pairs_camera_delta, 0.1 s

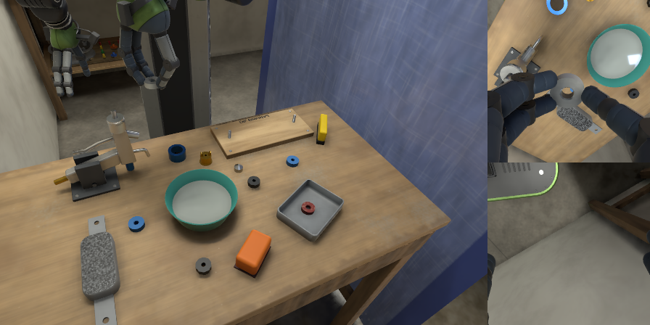R -451 -222 840, -6 83 56, 4 56 -82, 126, tips 0 -75 146, 12 74 147, -12 74 147. L -165 -153 563, -7 73 68, 86 39 -33, 20, tips 0 19 145, 12 -18 146, -12 -17 146. Camera 563, 6 -71 -70

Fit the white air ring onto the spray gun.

R: position x=+0 y=+0 z=+0 index index_x=+0 index_y=+0 index_z=+0 middle middle_x=+0 middle_y=+0 middle_z=+0 | L: position x=-65 y=+4 z=+16 rotation rx=+0.3 ry=+2.4 rz=+3.0 grip=-15 thumb thumb_x=+0 thumb_y=-14 thumb_z=-5 index index_x=+0 index_y=+13 index_z=-5 middle middle_x=+0 middle_y=+13 middle_z=-5
